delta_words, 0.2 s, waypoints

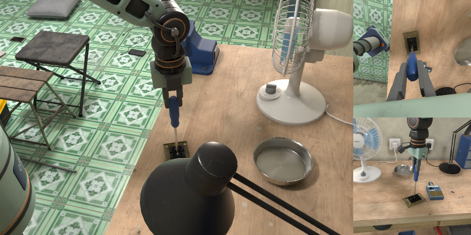R -38 585 648, 0 100 0, 99 0 15, 19. Camera 775, -4 69 72, 100 5 0

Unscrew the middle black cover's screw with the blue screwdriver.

R right 3 up 1 cw 38 close 19
